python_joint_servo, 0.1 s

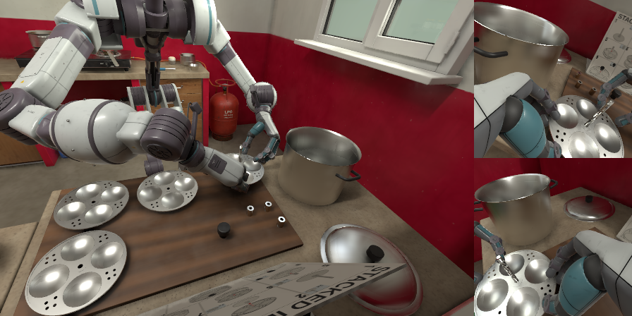R joints 86 32 -58 88 86 -67 20, 752 13 65, -45 36 -82, 78 60 -17, 30, tips 21 33 153, 34 83 155, 9 83 154. L joints 37 41 -16 126 36 -61 81, 665 157 53, 20 -73 -65, -92 -38 14, 36, tips 14 -27 153, 34 -82 154, 9 -83 155. Torso joints 407. Base. Camera 1163 -236 480, -68 45 -58, 50 86 8
right.servo_j([1.509, 0.563, -1.019, 1.539, 1.494, -1.163, 0.341])
right.gripper.move(0.030)
right.move_thumb(0.021, 0.033, 0.153)
right.move_index(0.034, 0.083, 0.155)
right.move_middle(0.009, 0.083, 0.154)
left.servo_j([0.651, 0.721, -0.287, 2.199, 0.637, -1.072, 1.408])
left.gripper.move(0.036)
left.move_thumb(0.014, -0.027, 0.153)
left.move_index(0.034, -0.082, 0.154)
left.move_middle(0.009, -0.083, 0.155)
torso.move(0.407)
base.move(0.000, 0.000, 0.000)

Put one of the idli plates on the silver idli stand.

right.servo_j([1.502, 0.559, -1.020, 1.540, 1.497, -1.160, 0.335])
right.move_middle(0.010, 0.083, 0.155)
left.servo_j([0.646, 0.710, -0.289, 2.196, 0.618, -1.068, 1.415])
left.gripper.move(0.021)
left.move_thumb(0.021, -0.033, 0.152)
left.move_middle(0.010, -0.083, 0.154)
